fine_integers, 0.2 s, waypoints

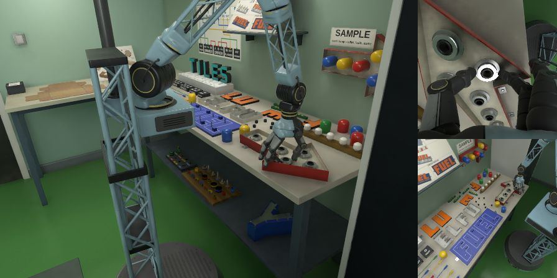R 522 -219 52, 0 0 -100, -96 26 0, 47, tips 0 -36 176, 30 95 176, 0 34 178, -30 95 175. Camera -162 -1074 630, 34 84 -42, 92 -39 -4
52207,-21930,5195,19055,-24966,6,4737,0,-3647,17554,3034,9541,17621,0,3420,17847,-3034,9539,17536

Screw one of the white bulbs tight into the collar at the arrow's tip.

52195,-21936,5283,19054,-24967,5,5026,0,-3827,17554,3034,10891,16871,0,3572,17844,-3034,10989,16786
